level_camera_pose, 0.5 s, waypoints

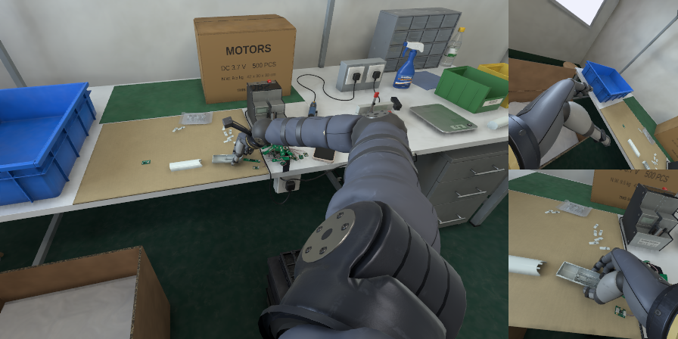R -69 560 724, -42 91 -1, -2 0 100, 18, tips 16 24 124, 15 69 125, 6 44 74, -10 40 66, -21 39 59. L -364 277 165, 6 31 95, 100 -3 -5, 96, tips 15 12 123, 21 -106 124, 4 -106 125, -13 -107 122, -28 -104 102. Camera 579, 0 65 76, 100 0 0
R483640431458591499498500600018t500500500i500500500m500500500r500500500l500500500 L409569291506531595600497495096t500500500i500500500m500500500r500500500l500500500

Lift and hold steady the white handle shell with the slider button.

R483636431458591499498500600001t500509498i501492498m500500495r500500495l501501496
